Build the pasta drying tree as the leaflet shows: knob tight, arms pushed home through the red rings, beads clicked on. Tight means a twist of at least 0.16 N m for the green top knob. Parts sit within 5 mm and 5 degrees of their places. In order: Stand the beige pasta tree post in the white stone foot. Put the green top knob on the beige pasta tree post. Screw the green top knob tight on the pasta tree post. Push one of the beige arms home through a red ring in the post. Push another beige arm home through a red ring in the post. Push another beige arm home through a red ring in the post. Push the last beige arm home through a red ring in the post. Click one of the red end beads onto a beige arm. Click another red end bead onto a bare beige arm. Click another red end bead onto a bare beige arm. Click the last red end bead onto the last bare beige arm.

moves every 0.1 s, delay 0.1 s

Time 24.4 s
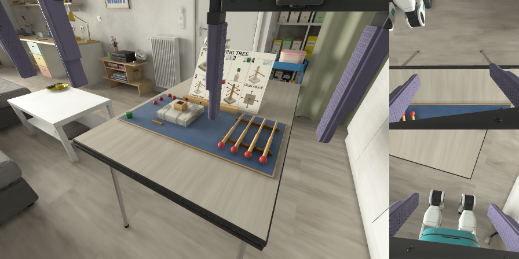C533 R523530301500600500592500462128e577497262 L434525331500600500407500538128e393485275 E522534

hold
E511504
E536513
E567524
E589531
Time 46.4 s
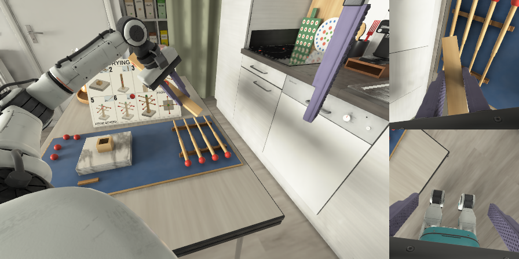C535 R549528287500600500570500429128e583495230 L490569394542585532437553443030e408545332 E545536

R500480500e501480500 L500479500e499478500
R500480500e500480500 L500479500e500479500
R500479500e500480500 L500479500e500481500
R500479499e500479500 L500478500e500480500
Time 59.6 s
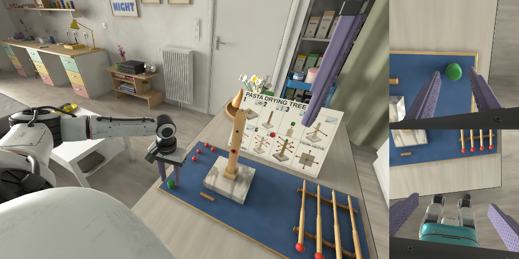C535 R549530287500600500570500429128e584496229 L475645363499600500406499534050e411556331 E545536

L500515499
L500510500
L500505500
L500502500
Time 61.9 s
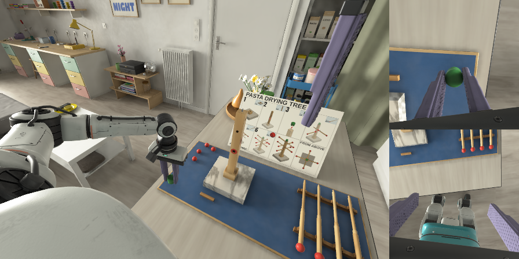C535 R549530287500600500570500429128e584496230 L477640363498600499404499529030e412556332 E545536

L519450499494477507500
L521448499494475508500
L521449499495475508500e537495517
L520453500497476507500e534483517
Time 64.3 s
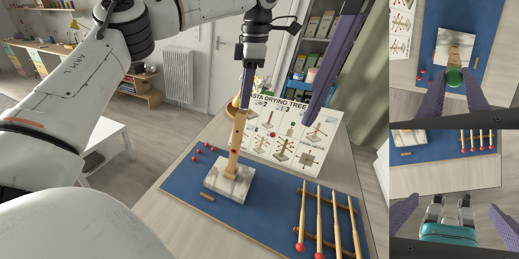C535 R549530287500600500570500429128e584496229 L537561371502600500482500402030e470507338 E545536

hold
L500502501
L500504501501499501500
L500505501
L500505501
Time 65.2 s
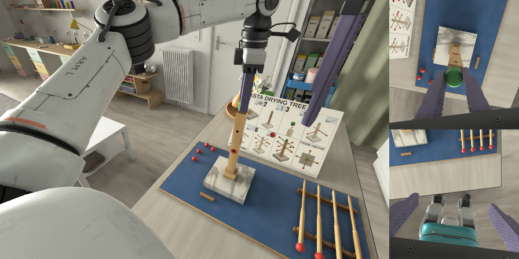C535 R549530287500600500570500429128e584496229 L537564371501600500483501401030e470509339 E545536

hold
hold
L500502500500522500500
L500502500500544500500e500501501
L500502501500551500500
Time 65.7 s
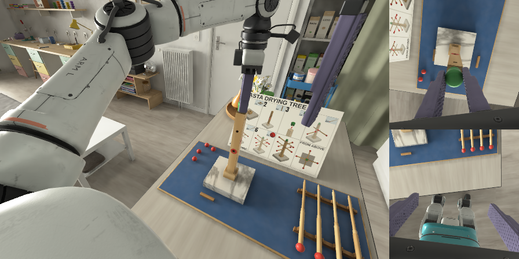C535 R549530287500600500570500429128e584496229 L537565371501600500470500405030e470509339 E545536

L500502501501552500500
L500502500501552500500
L500502500501552500500
L500502501501552500500e500502501
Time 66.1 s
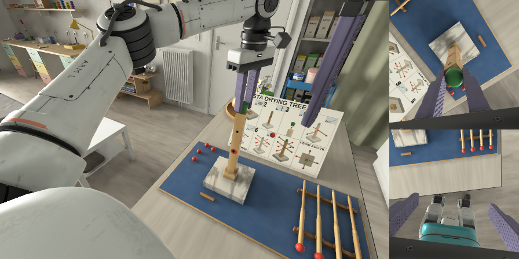C535 R549530287500600500570500429128e584496229 L537565371501600500411501454030e470511340 E545536

L500502501500552500500
L500502500500552500500
L500502500500552500500e500502501
L500502500500552500500
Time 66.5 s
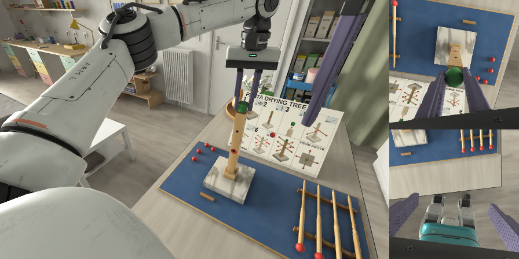C535 R549530287500600500570500429128e584496229 L537565371501600500405501531030e470513340 E545536

L500502500501552500500
L500502501501552500500
L500502501500552500500e501503501
L499502500500552500500
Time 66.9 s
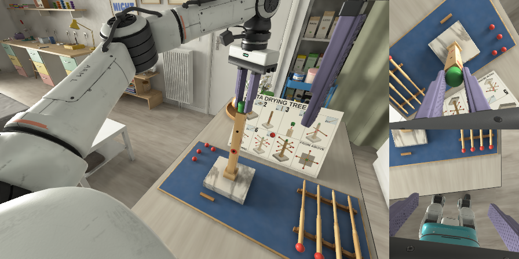C535 R549530287500600500570500429128e584496229 L537565371501600500456500590030e470514341 E545536

L500502500501552500500
L500502501501552500500e499500500
L500502501501552500500
L500502501501552500500
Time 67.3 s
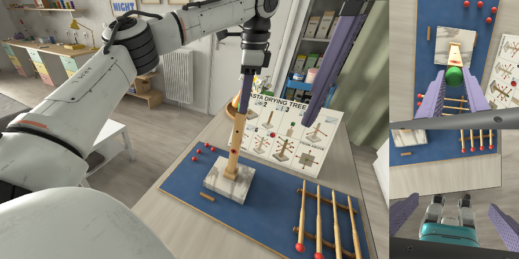C535 R549530287500600500570500429128e584496230 L537565371501600499533500594030e470515341 E545536

L500502501501552500500
L500502501501552500500e500502501
L500502501501552500500
L500502501501552499500
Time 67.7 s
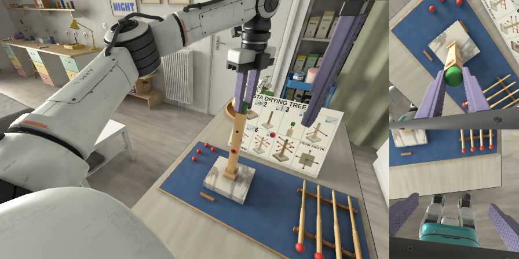C535 R549530287500600500570500429128e584496229 L537565371500600499591500542030e471516341 E545536

L500502500501552499500e496500501
L500502500501552499500
L500502500500548500500
L500502501500529500500
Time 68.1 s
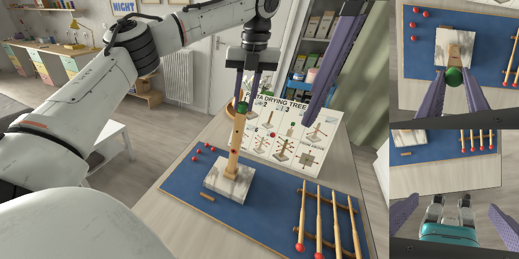C535 R549530287500600500570500429128e584496230 L537565371501600501593500464030e470516342 E545536

L500502501500510500500
L500502500
hold
L500502500500500500514
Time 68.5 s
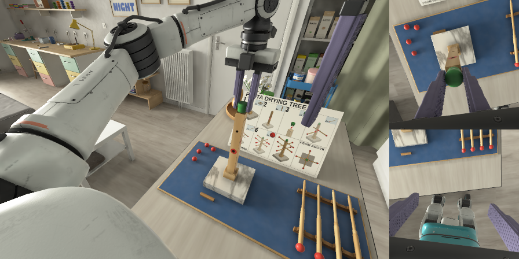C535 R549530287500600500570500429128e584496230 L537565371501600501581500441030e470517342 E545536

L500502500499500500512
hold
hold
L500502500500500500500
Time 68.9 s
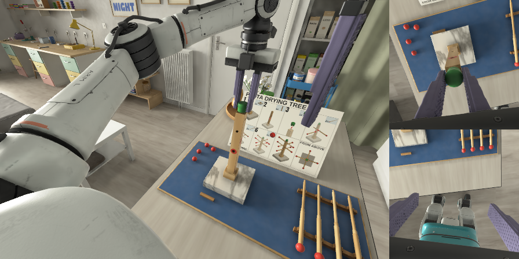C535 R549530287500600500570500429128e584496229 L537565371501600500581500441034e471517342 E545536

hold
L500500500500496500500
L500500499500478500500
L500500499500459500500e500498500
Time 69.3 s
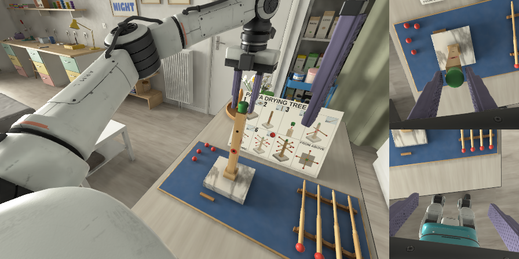C535 R549530287500600500570500429128e584496229 L537566371501600500585500447042e470517342 E545536

L500500500499450500500
L500499500499449500500e501497499
L500500500500449500500
L500500500500449500500e499496499
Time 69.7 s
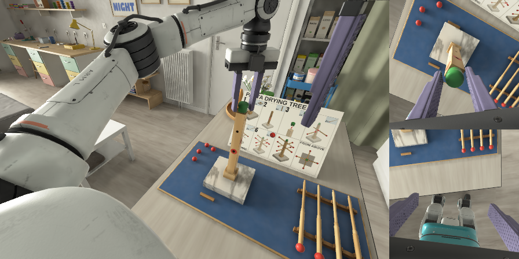C535 R549530287500600500570500429128e584496229 L537566371500600500598500520042e470517341 E545536

L500500500500449500500
L501499500500449500500
L500500500500449500500e500496499
L500501500499448500500
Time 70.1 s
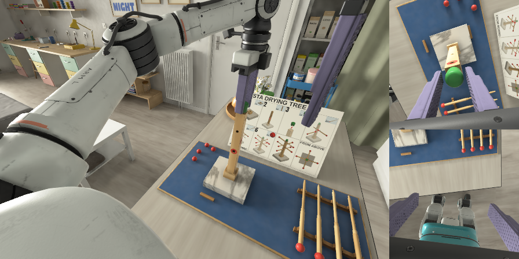C535 R549530287500600500570500429128e584496229 L537565371501600500555499584042e470516341 E545536

L500500500499449500500
L500500500500449500500
L500500500500449500500e499496499
L499500500499449500500
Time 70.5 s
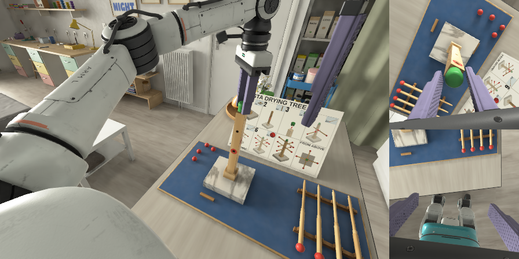C535 R549530287500600500570500429128e584496229 L537566371500600500479500598042e470515341 E545536

L500500500499449500500
L500500500500449500500e500496499
L500500500500448500500
L500499500500448500500
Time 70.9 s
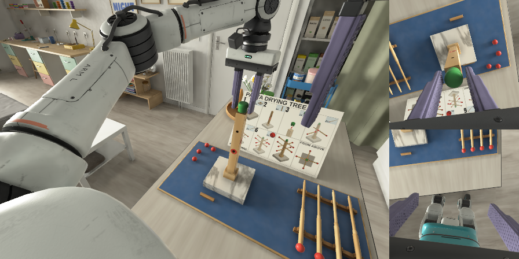C535 R549530287500600500570500429128e584496229 L537566371500600500415500553042e470513340 E545536

L500500500499449500500e500496498
L500500500500449500500
L500500500500449500500
L500500500500449499500
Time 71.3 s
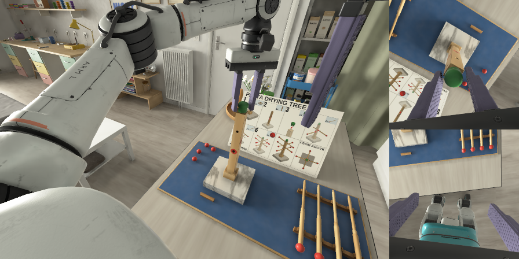C535 R549530287500600500570500429128e584496229 L537566371500600500403500477042e470512340 E545536

L500500500500449499500e499495499
L500500500500449500500
L500500500499449500500
L500500500499452500500e501496498
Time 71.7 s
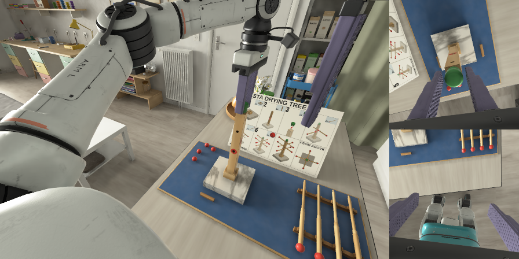C535 R549530287500600500570500429128e584496229 L537566371500600500448500415042e470510339 E545536

L500500500500471500500
hold
L500500500500499500500
L500500501500500500460
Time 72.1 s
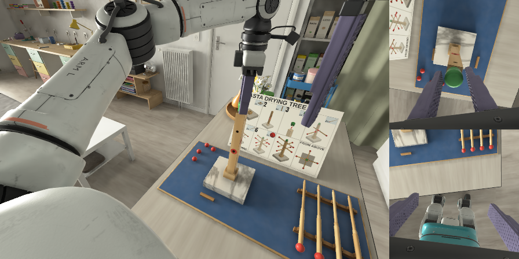C535 R549530287500600500570500429128e584496229 L537566371500600500481500402042e470509339 E545536

L500501500500500500460
L500500500500500500460
L500500500
hold
L500500500500500500490
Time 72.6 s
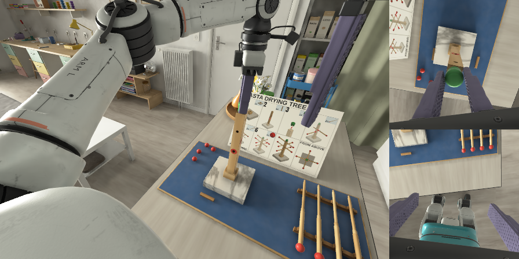C535 R549530287500600500570500429128e584496229 L537566371500600500481500402031e470509339 E545536

L500500500500504500490
L500500500500522500490
L500500500500542500500
L500501500500550500500e499503501
